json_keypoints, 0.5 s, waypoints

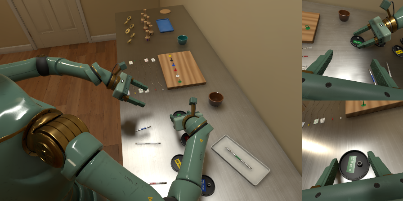R 479 -404 18, 62 52 -58, 64 -77 -1, 68. L 447 -248 107, 29 -79 -54, -94 -35 0, 88. Camera -55 -570 691, 60 34 -72, 44 -90 -6
{"right": {"points": [404.4, -466.9, 87.7, 451.4, -370.5, 18.3, 507.1, -438.1, 17.4]}, "left": {"points": [411.5, -153.4, 171.6, 396.1, -267.3, 107.5, 497.4, -229.6, 107.3]}}

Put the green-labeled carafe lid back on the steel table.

{"right": {"points": [404.7, -467.3, 84.9, 445.4, -363.2, 15.5, 513.8, -446.3, 14.5]}, "left": {"points": [411.0, -153.0, 170.4, 396.2, -267.5, 107.3, 497.3, -229.3, 106.9]}}
